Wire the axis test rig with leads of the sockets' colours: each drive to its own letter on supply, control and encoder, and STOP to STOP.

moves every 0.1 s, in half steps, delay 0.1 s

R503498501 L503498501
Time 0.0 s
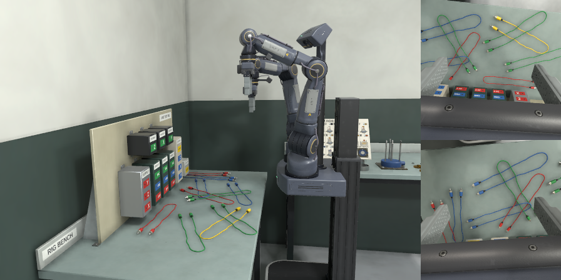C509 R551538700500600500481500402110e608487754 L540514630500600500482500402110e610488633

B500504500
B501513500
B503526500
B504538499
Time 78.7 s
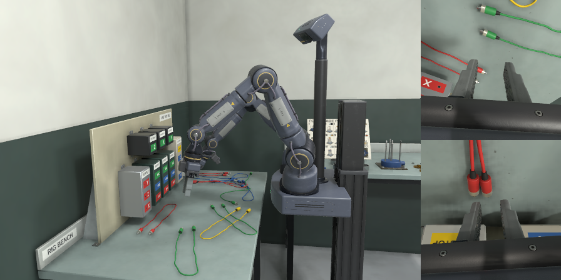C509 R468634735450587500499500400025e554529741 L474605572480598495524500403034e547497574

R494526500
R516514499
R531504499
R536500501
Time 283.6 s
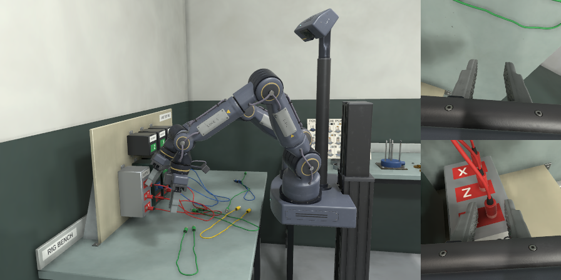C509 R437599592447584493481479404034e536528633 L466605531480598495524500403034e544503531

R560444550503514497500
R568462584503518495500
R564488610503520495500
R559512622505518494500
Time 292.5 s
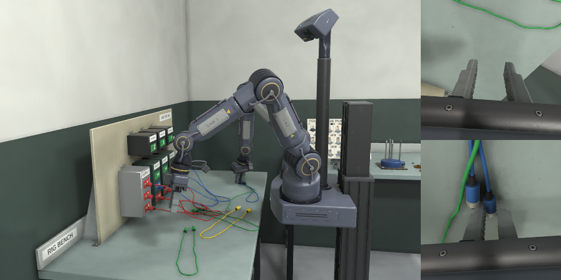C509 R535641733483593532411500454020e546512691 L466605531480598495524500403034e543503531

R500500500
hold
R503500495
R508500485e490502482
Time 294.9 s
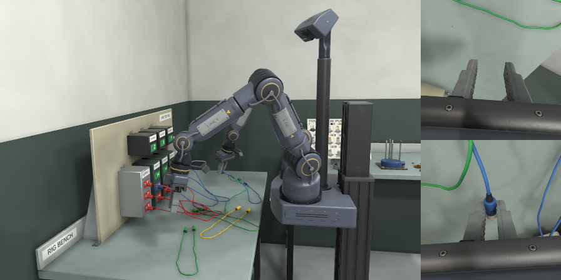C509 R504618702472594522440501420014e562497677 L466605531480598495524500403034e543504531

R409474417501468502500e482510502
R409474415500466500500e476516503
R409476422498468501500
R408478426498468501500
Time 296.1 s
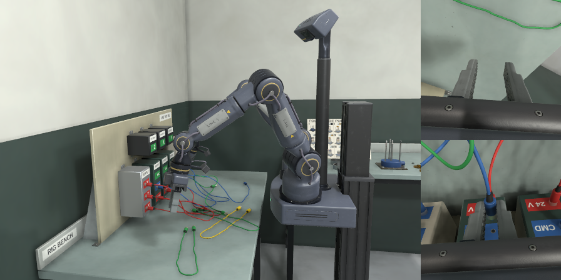C509 R461614676465593507481500402014e544511679 L466605531480598495524500403034e544504531

hold
hold
hold
hold
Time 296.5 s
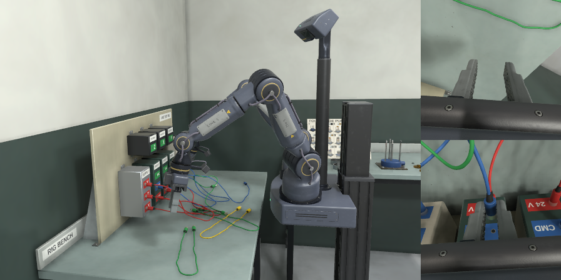C509 R461614676465593507481500402014e544511679 L466605531480598495524500403034e544504531

hold
hold
hold
R483496505
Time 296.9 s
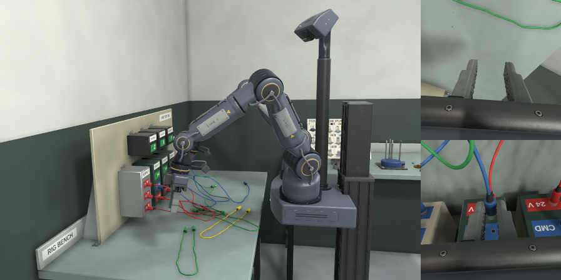C509 R461614676465593507481500402014e544511679 L466605531480598495524500403034e544504531

R465496509499500503500
R465498509
R475498506
R478496505
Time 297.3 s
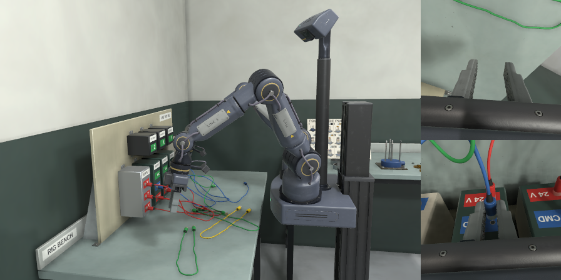C509 R455613677464593507481500402014e541514680 L466605531480598495524500403034e544504531

R479496507
R476498505
R475498506
R477498507
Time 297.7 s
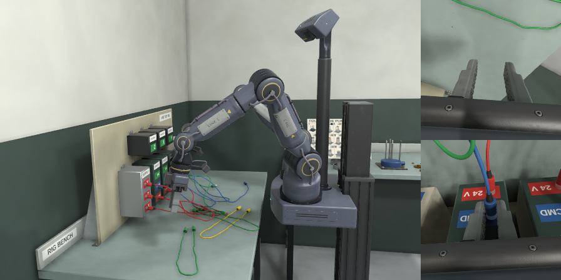C509 R451613678466594507480500402014e538517680 L466605531479598495524500403034e544504531

R485498505
R493498504
R501498502
R503498501
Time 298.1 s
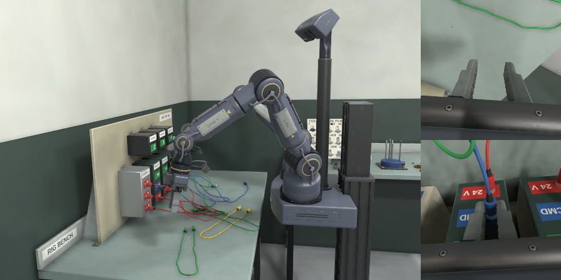C509 R451613678465594507481500402014e538517680 L466605531480598495524500403034e543504531

hold
hold
hold
hold
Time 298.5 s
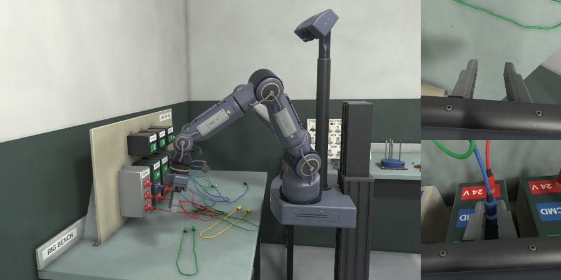C509 R451613678465593507481500402014e538517680 L466605531480598495524500403034e544504531

hold
hold
hold
hold
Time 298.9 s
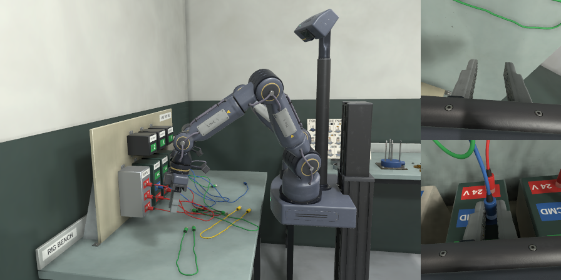C509 R451613678465593507481500402014e539516680 L466605531480598495524500403034e544504531

hold
hold
hold
hold
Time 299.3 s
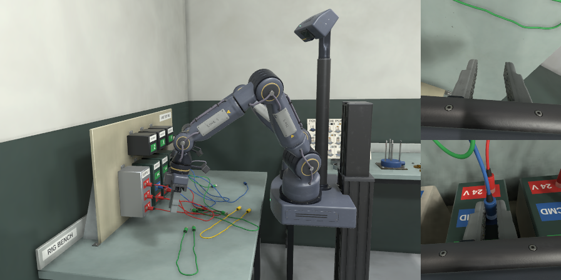C509 R451613678465593507481500402014e539516680 L466605531480598495524500403034e544504531

hold
hold
hold
hold
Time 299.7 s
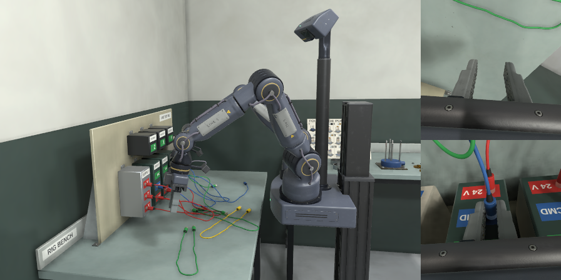C509 R451613678464593507481500402014e539516680 L466605531480598495524500403034e544504531

hold
hold
hold
hold
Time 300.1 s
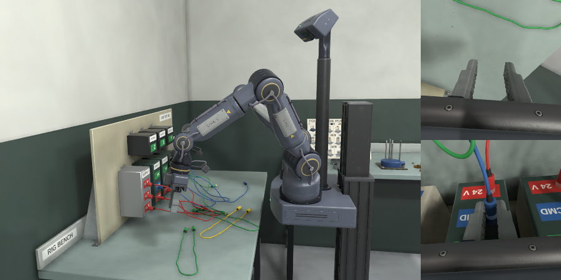C509 R451613678464593507481500402014e539516680 L466605531480598495524500403034e544504531

hold
hold
hold
hold
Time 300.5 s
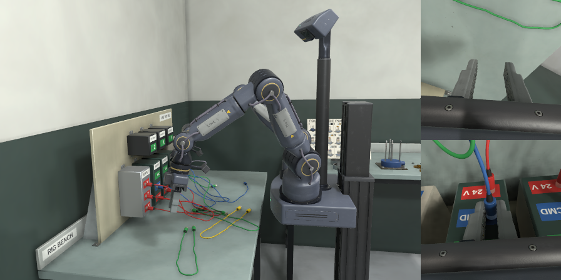C509 R451613678464593507481500402014e539516680 L466605531480598495524500403034e544504531

hold
hold
hold
hold
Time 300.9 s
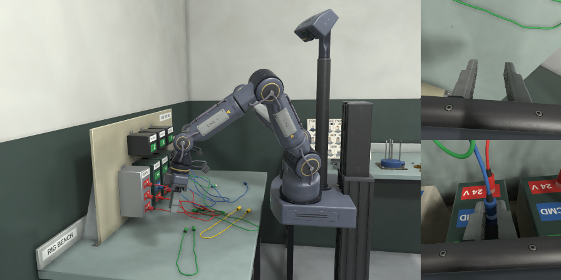C509 R451613678464593507481500402014e539516680 L466605531480598495524500403034e544504531

hold
hold
hold
hold
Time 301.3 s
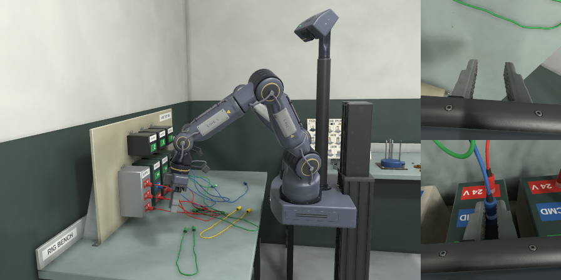C509 R451613678464593507481500402014e539516680 L466605531480598495524500403034e544504531

hold
hold
hold
hold
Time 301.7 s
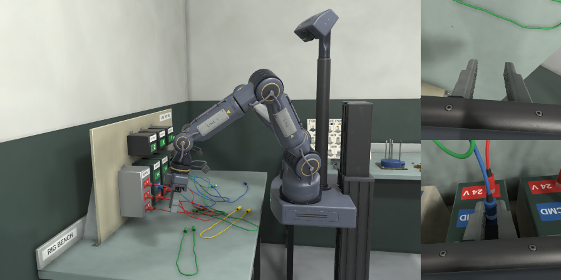C509 R451613678464593507481500402014e539516680 L466605531480598495524500403034e544504531

hold
hold
hold
hold
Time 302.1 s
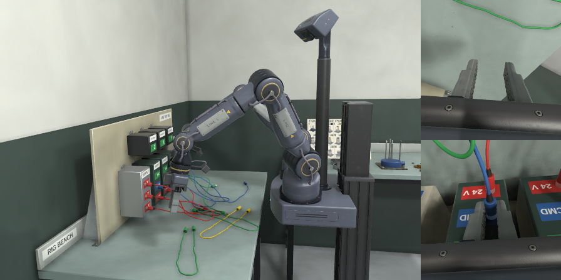C509 R451613678464593507481500402014e539516680 L466605531480598495524500403034e544504531

hold
hold
hold
hold
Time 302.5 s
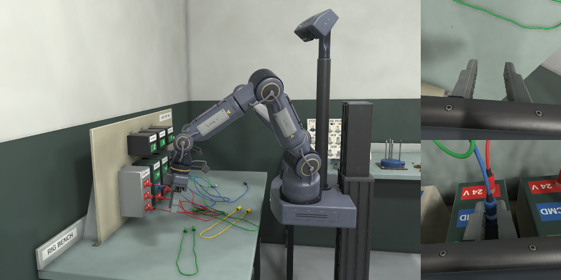C509 R451613678464593507481500402014e539516680 L466605531480598495524500403034e544504531

R503498501500500500520
hold
hold
hold
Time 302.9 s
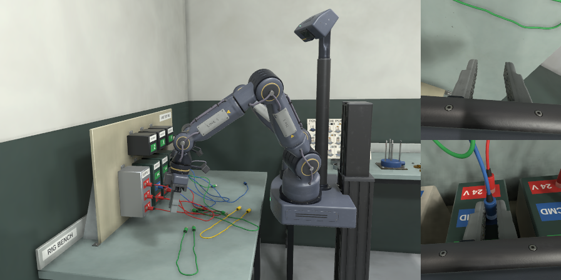C509 R451613678465593507481500402014e539516680 L466605531480598495524500403034e544504531

hold
R503498501
R508492500
R528470495500494500500
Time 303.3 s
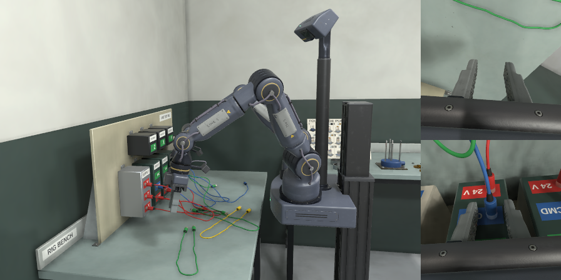C509 R452613678464593507481500402034e539516680 L466605531480598495524500403034e544504531

R548446487500486500500
R571434472500470500500
R582440455499452498500
R574472441499436498500
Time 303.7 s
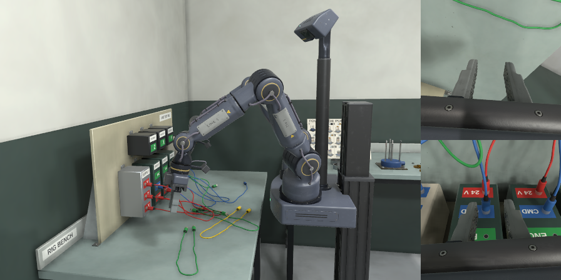C509 R463602673464593501497500400034e549507683 L466605531480598495524500403034e544504531

R561504433499424498500
R553522429500418500500
R553524429498418501500
R555524428500420500500
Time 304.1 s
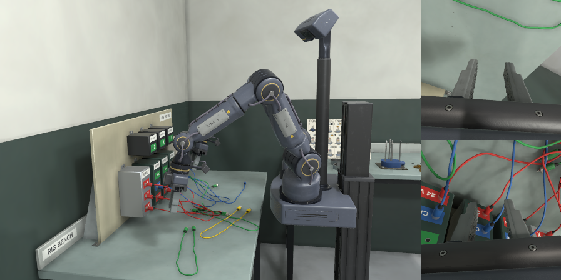C509 R476603659469593482551500414034e556505692 L466605531480598495524500403034e544504531

R557524428500418500500
R556524430499418498500
R555524435499420498500
R555524435498420501500
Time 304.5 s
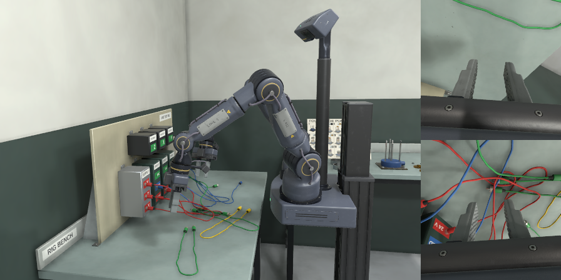C509 R489609642488594467594500466034e551512699 L466605531480598495524500403034e544504531

R557524434498420501500
R558524436500420500500
R554524439500422500500
R551532442500422500500
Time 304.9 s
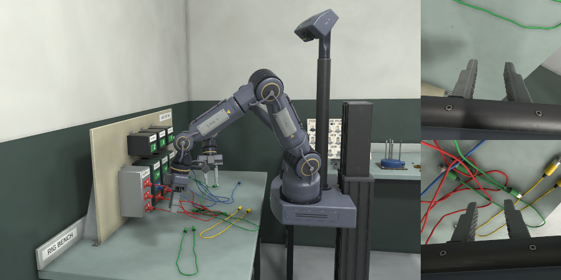C509 R500614629507593465598500518034e544518699 L466605531480598495524500403034e544504531

R545544450500428500500
R532556469498444501500e451558478
R519558486498462501500e462552487
R510536497500482500500e479532492
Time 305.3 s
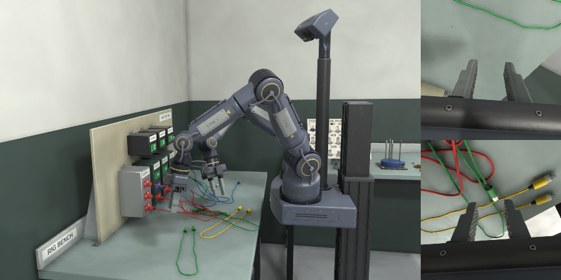C509 R508626620523593472577500564034e532532693 L466605531480598495524500403034e544504531

R504510499
hold
hold
hold
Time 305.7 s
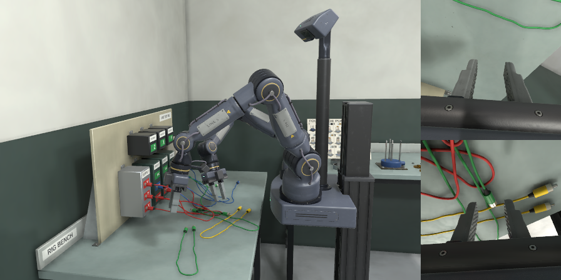C509 R508627619524593473576499565034e531533692 L466605531480598495524500403034e544504531

hold
hold
R501498504
hold
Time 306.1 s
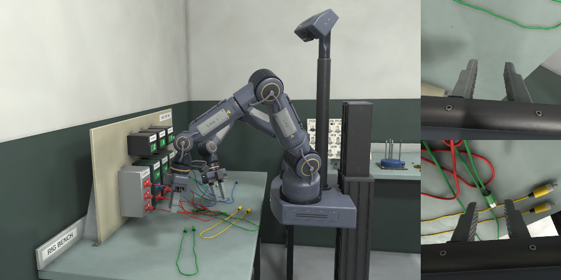C509 R508627619524593473576499565034e531533692 L466605531480598495524500403034e544504531

hold
hold
hold
hold
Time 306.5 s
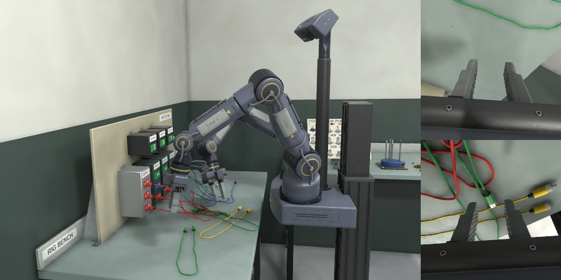C509 R508627620524593473576499565034e531533692 L466605531480598495524500403034e544504531

hold
hold
hold
hold
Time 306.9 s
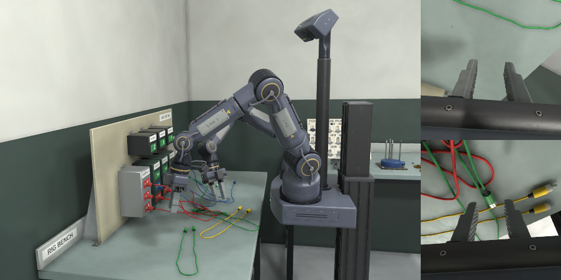C509 R508627620524593473576499565034e531533692 L466605531480598495524500403034e544504531

hold
hold
hold
hold
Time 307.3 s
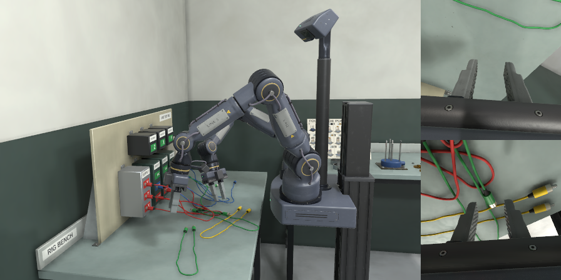C509 R508627620524593473576499565034e531533692 L466605531480598495524500403034e544504531

hold
R504502499500496500500
R508516487500482500500
R514534477498468501500
